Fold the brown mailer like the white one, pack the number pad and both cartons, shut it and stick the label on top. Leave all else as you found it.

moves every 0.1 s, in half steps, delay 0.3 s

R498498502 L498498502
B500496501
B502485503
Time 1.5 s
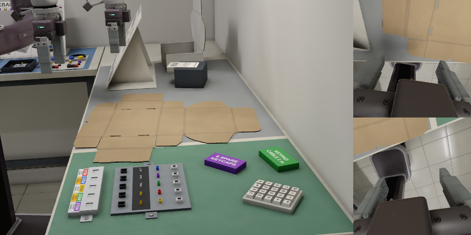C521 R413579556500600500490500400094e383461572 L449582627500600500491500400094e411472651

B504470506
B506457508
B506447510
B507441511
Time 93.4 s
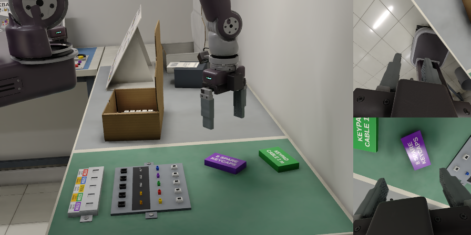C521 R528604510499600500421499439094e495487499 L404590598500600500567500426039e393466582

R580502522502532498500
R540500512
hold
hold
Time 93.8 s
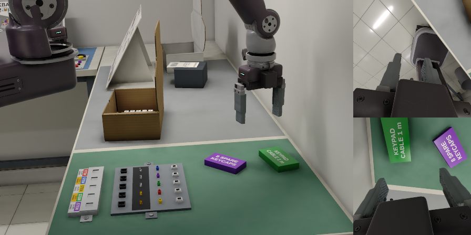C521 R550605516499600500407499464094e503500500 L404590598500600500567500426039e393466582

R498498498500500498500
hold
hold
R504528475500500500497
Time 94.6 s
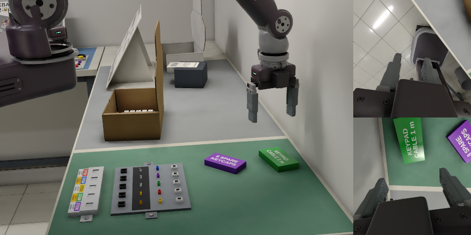C521 R556607516500600500404500470092e505505500 L404590598500600500567500426039e393466582

R500560486500500498497
R497540496
R498522500500500498497
hold
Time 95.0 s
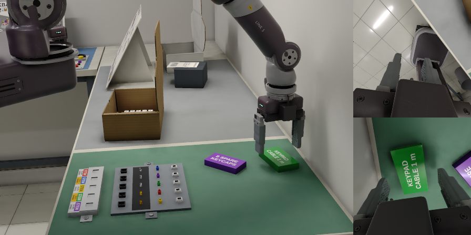C521 R557623505499600500404499471088e509518494 L404590598500600500567500426039e393466582

R498500500500500498497
hold
R496498499500500500497
hold
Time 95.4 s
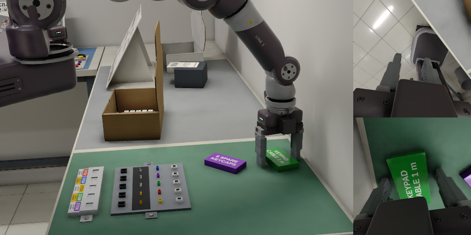C521 R557630505500600500404500471082e510523494 L404590598500600500567500426039e393466582

R498498500500500500497
hold
R498498500500500500497
hold
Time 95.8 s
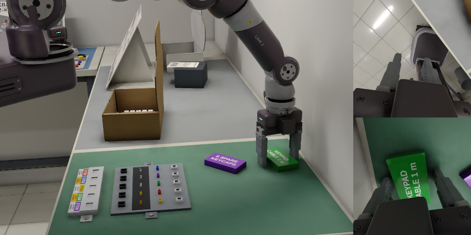C521 R557630505500600500404500471076e510523494 L404590598500600500567500426039e393466582

R498498498500500500497
hold
R498498498500500500497
hold
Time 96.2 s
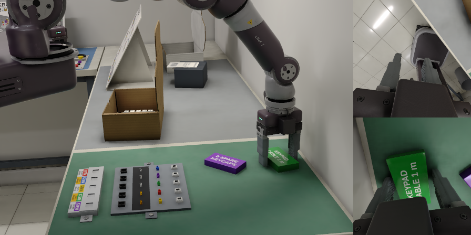C521 R557630505500600500404500471070e510523494 L404590598500600500567500426039e393466582

R498498500500500500497
hold
R498496500500500500497
hold
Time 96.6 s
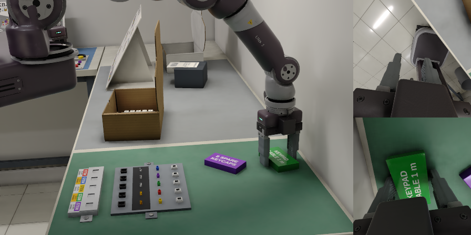C521 R557630505500600500404500471064e510523494 L404590598500600500567500426039e393466582

R498498500500500500497
hold
R498498500502500498497
hold
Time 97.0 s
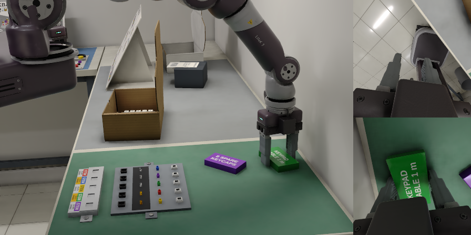C521 R557629505500600500404500471058e510523494 L404590598500600500567500426039e393466582

R498498498500500500500
hold
R498490500
R498452500
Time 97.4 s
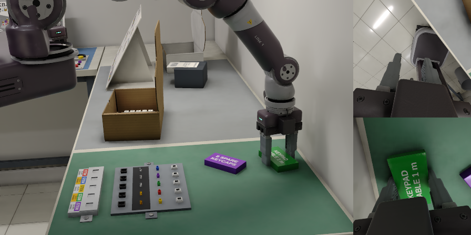C521 R557630505501600500404501471054e510523494 L404590598500600500567500426039e393466582

R500408500
R500382500
R498388500
R498428500
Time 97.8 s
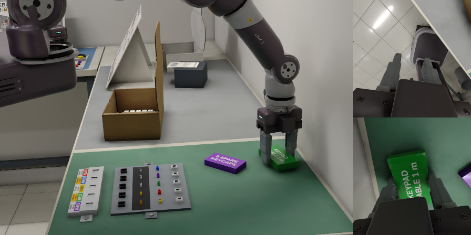C521 R557627505500600500404500471054e509520494 L404590598500600500567500426039e393466582

hold
R498494498
hold
hold
